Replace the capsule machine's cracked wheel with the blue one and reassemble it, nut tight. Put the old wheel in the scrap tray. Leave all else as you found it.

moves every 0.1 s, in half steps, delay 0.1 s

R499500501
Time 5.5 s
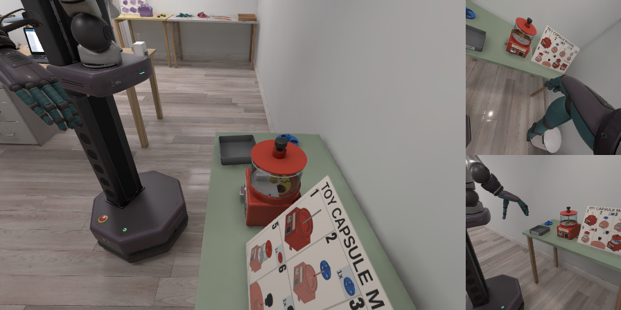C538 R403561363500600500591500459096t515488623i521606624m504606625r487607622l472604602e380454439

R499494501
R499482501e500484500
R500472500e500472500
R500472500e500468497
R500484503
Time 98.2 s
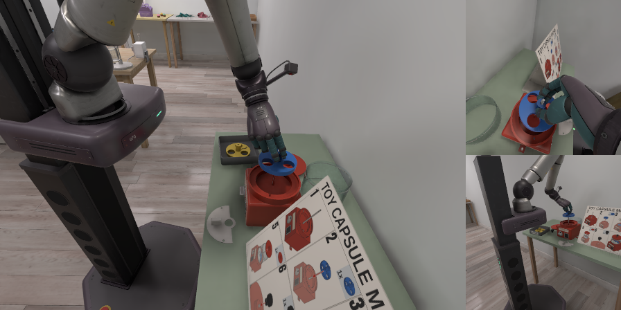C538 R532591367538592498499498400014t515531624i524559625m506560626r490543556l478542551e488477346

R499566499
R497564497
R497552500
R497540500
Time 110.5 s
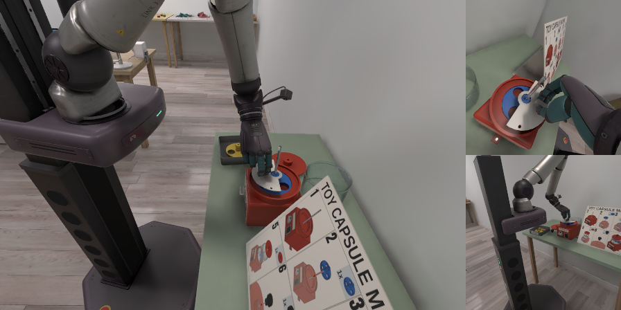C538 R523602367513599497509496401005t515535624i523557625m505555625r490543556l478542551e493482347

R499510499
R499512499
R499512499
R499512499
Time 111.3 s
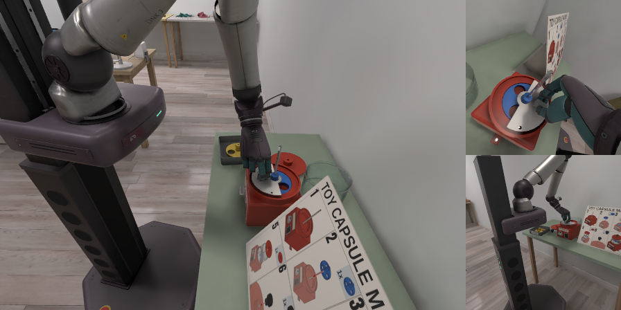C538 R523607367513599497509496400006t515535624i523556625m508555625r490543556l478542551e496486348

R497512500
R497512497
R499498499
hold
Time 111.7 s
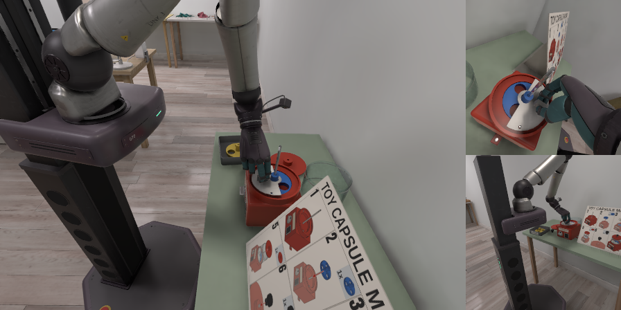C538 R523608367513599497509496400005t515535624i523556625m508555625r490543556l478542551e496487348

hold
hold
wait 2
R499494499
R499490499
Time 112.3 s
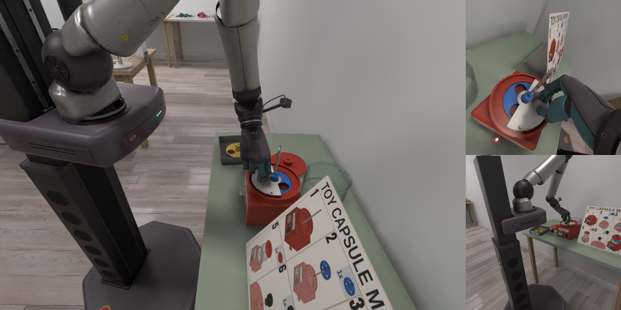C538 R523608367513599497509496400005t515535624i523556625m508555625r490543556l478542551e496486348

R497486497t500520493i499493497
R496486499
hold
R499494499
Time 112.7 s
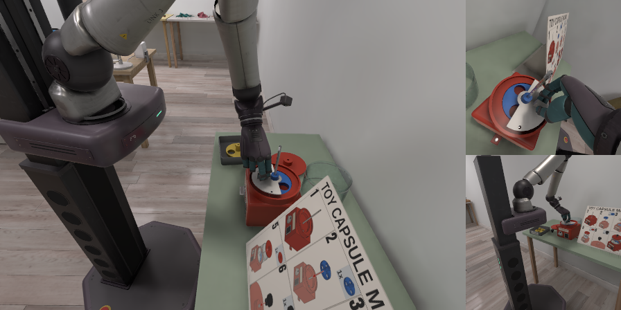C538 R523606367513599497509496400006t515535624i523556625m508555625r490543556l478542551e495485348

hold
hold
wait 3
R497500500503502500500
Rt501520493i499494498m498488494
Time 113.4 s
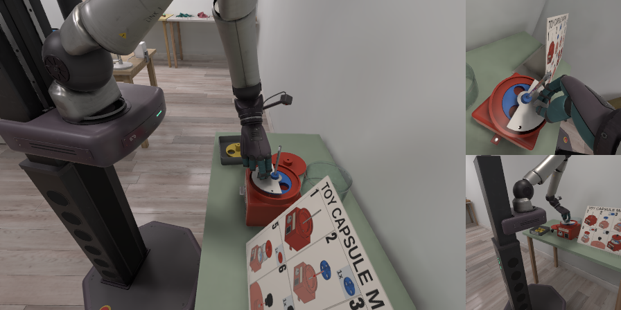C538 R523605367513599497509496400006t515535624i523556625m508555625r490543556l478542551e495484348

R497500497504504501500
hold
R497500497504504498500
R497500497504502498500
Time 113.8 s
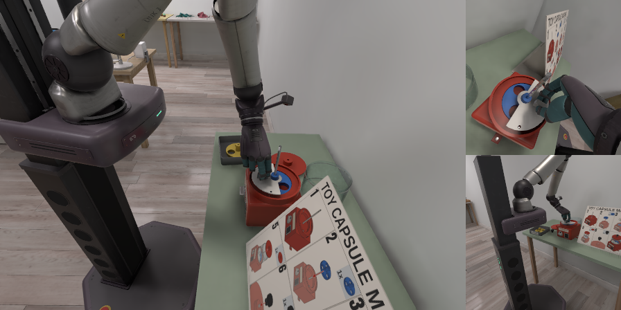C538 R523606367512599499507498400006t516535624i524557625m508555625r490543556l478542551e494484346

R497500497506502500500
R497500497504502501500
hold
R497504500503502500500
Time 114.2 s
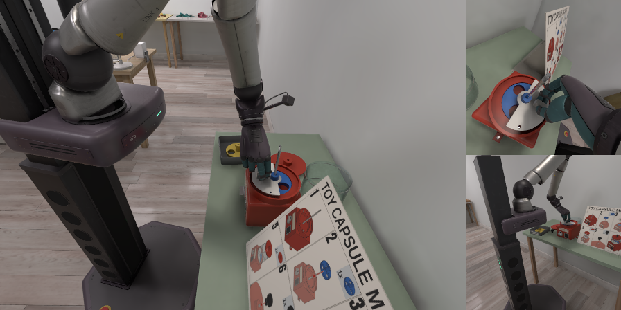C538 R523606367512599502505501400006t516535624i524557625m508555625r490543556l478542551e494484345

R497508500
R499512499
R499512499
R499512499m497487493
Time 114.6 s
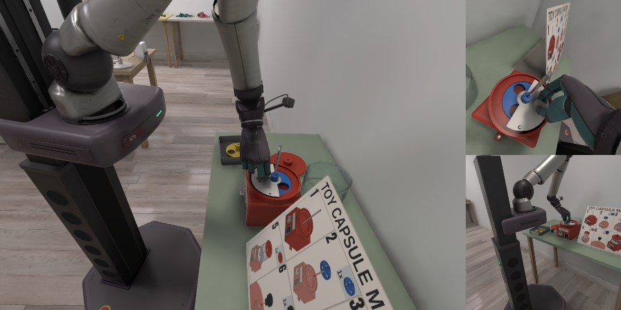C538 R523608367512599502505502400006t516535624i524557625m508555625r490543556l478542551e495485345

R499512499
R499508499
R499498499
Rm499489494
hold
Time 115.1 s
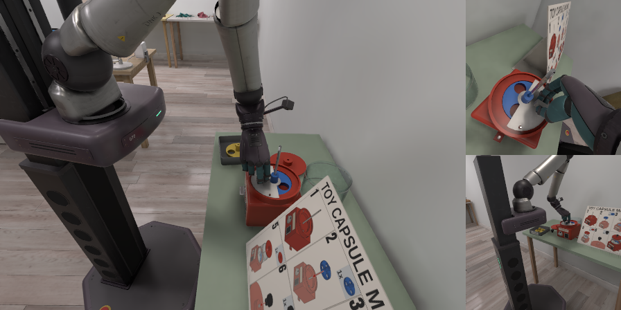C538 R523609367512599502505502400006t515535624i524556625m506555625r490543556l478542551e495486345

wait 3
Rt501515495i499495498m500491495
Rt500505499i500498500m500497499
Rt500499500i500501500m500501500
Rt500497500i500503500m500503500
Rt500495500i500505500m500505500
Rt500493500i500509500m500510500r500498504l500498504
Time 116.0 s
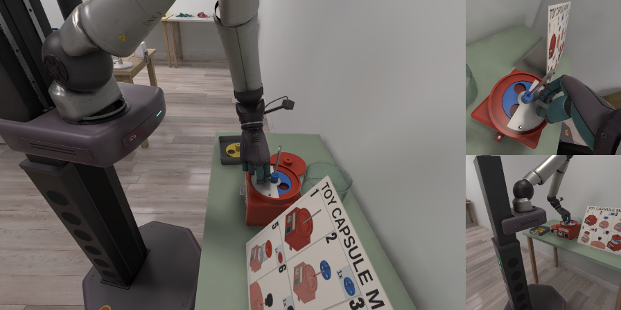C538 R523609367512599502505502400012t515532625i524559625m505558625r490543556l478542551e495486345

Ri500507500m501508500r500499504l500499503
Rt500497499r500498507l501498506
hold
Rt500501500r500500504l500500503
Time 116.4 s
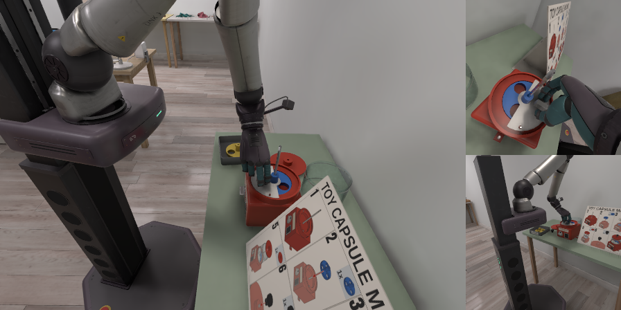C538 R523609367512599502505502400024t515527624i524566625m506566625r490541562l478540556e495486345

R496496499r500500502l500500502
R493480499r500500502l500500502
R490460499
R493444499r500500502
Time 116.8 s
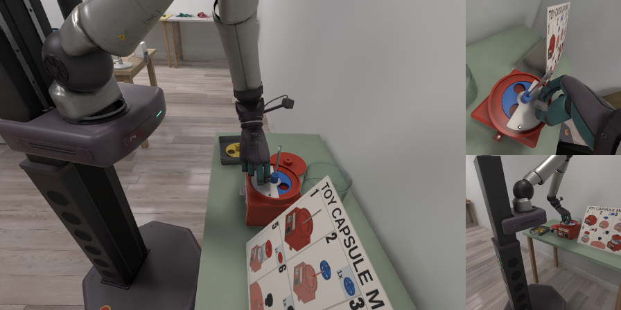C538 R522606367512599502505502400024t515527624i524566625m506566625r490541565l478540559e493484345

R494434498t500502500i500498501m500498501l501499501
R497416500t500506499i500499500m500499500r500499500
R500398503497500500500t500502500i500498500m500498500r500499500
R505382507497498500500t501508498i500496499m500497499r500500499l500500499
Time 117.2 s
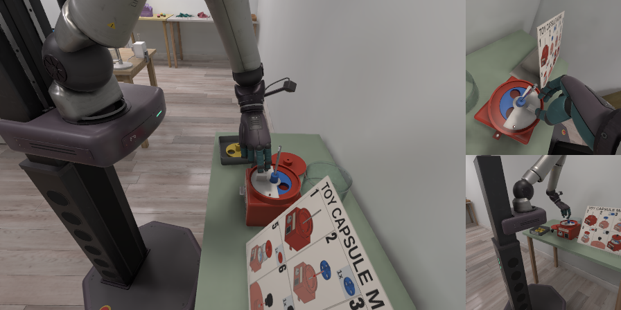C538 R522591367512599502505501400018t515531624i523565625m506565625r490540566l479539560e484473344

R510374509497496500500t500499500i500499500m500499500r500500501l500501500
R519372514496494502500
R530376521493492502500r500500501l500500501e444458512
R546388533489488501500e474478517
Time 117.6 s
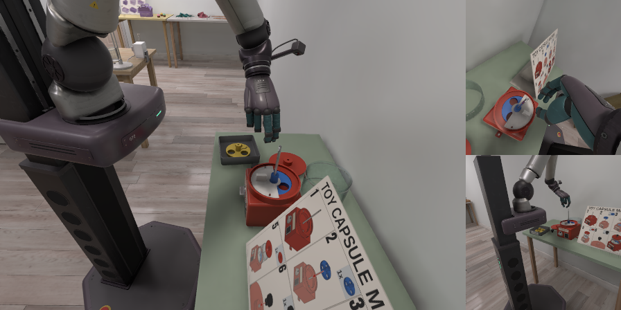C538 R526569370512599499508498400017t515531624i523564625m506563625r490540567l479540560e470462346

R562404542486484501500
R581434553482478500500
R594464562479476500500
R603500567477474501500
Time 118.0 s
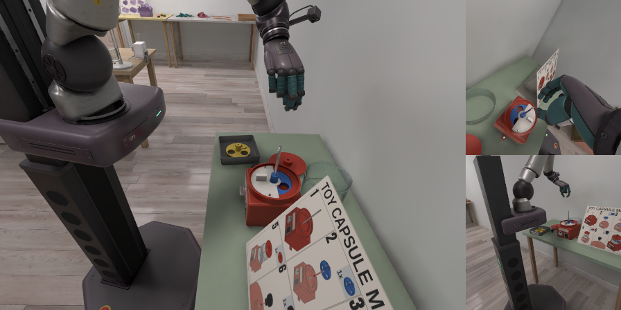C538 R539555378512599491520488403018t515530624i523564625m506564625r490540567l478539560e475464351

R603528567477474501500
R596554561479474500500
R587572556480476498500
R575590548483480498500
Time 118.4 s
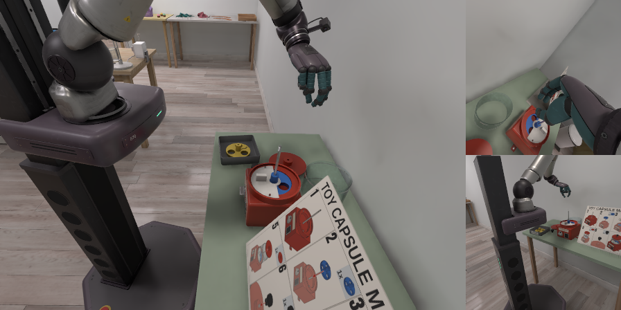C538 R557563389512597479535476409018t515530624i523564625m506564625r490540567l478539560e491477363

R563606540486482498500
R549618532490486499500
R537624525493488499500
R528628517494492498500
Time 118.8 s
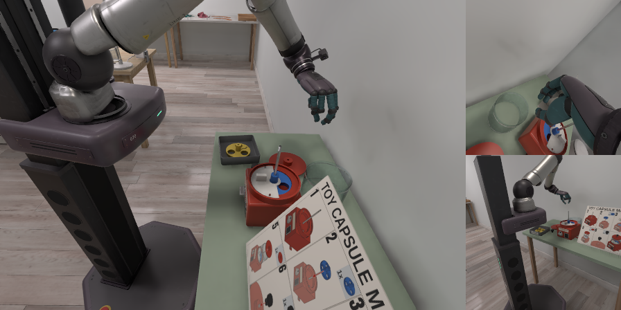C538 R568583396514595473543470415018t515530624i523564625m506564625r490540567l478539560e502493372

R519628512496494499500
R510622506
R504610504499498499500
R501584501
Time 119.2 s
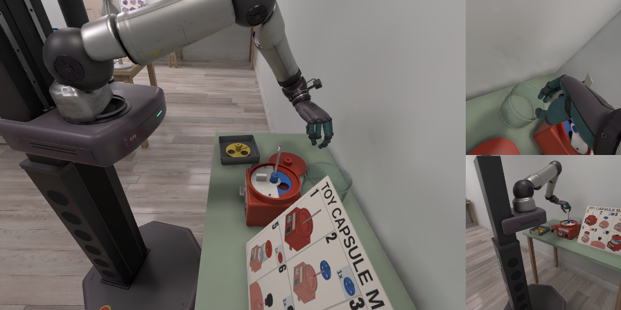C538 R571605398515595471545467417018t515530624i523564625m506564625r490540567l478539560e508509379

R500560500
R499530499
hold
hold
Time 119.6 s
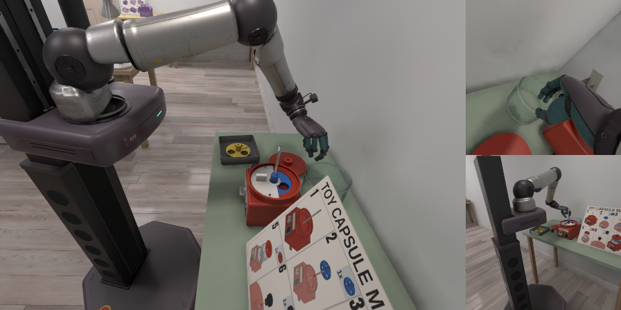C538 R571613398516594471545467417018t515530624i523564625m506564625r490540567l478539560e509515381

hold
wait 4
R497512497
R497528497
R497544497
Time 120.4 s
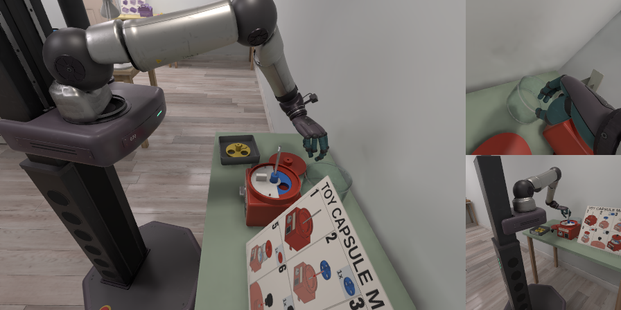C538 R571614398516594471545467417018t515530624i523564625m506564625r490540567l478539560e509516381

R497546497
R497542497
R497536497
R499522499
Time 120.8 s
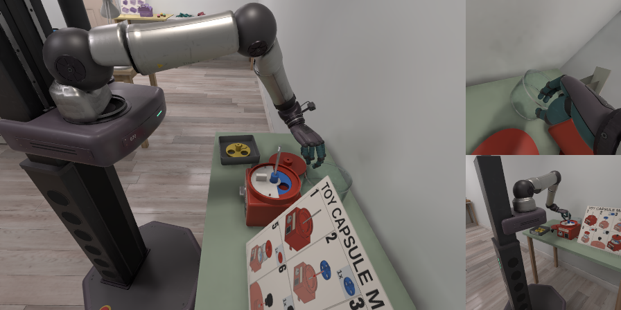C538 R571622398516594471545467417018t515530624i523564625m506564625r490540567l478539560e510522382

R497510500
hold
Rt500504500i500496500m500496500
hold
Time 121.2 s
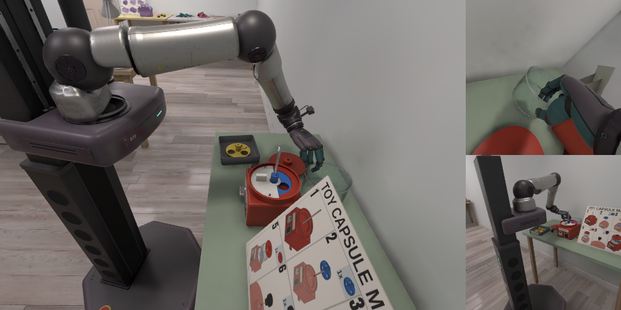C538 R571625398516594471545467417018t515530624i523564625m506564625r490540567l478539560e510524383

Rt500504500i500495500m500496500
Rt500504500i500495500m500496500
Ri500495500m500496500
Rt500503500i500495500m500496500
